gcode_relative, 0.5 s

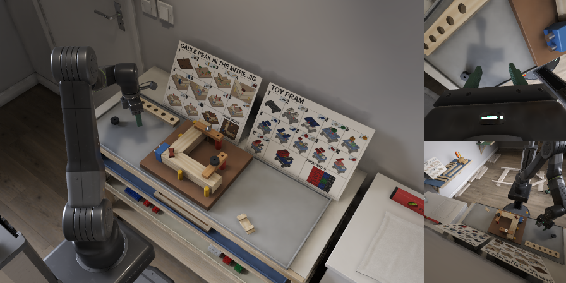R 518 276 126, 0 0 -100, -48 -88 0, 61. Base. Camera -173 -611 1226, 53 39 -75, 59 -80 0

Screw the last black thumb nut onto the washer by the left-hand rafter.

G91 G1 X-2.2 Y96.2 Z-29.3 A0.0 B0.0 C28.0 S61.3
